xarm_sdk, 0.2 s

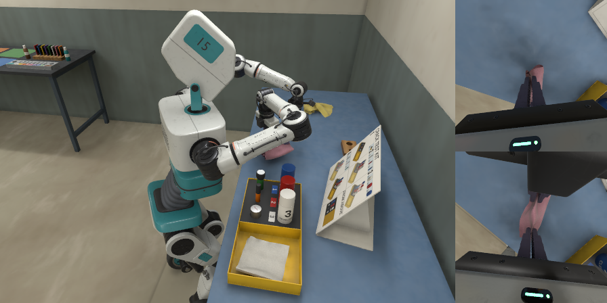R 399 23 91, 12 1 -99, 9 -100 0, 4. L 492 31 91, -16 -1 -99, 9 -100 0, 6. Base. Camera -168 -1048 888, 27 78 -57, 94 -33 -1
right.set_servo_cartesian([399.0, 22.6, 90.8, 179.9, -6.9, 5.0])
right.set_gripper_position(28)
left.set_servo_cartesian([491.6, 30.7, 91.2, -179.9, 9.1, 5.1])
left.set_gripper_position(40)
base.move(0.0, 0.0, 0.0)

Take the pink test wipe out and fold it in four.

right.set_servo_cartesian([398.7, 21.5, 71.4, 180.0, -6.9, 5.0])
right.set_gripper_position(39)
left.set_servo_cartesian([491.8, 29.7, 72.3, -179.9, 9.0, 5.1])
left.set_gripper_position(48)
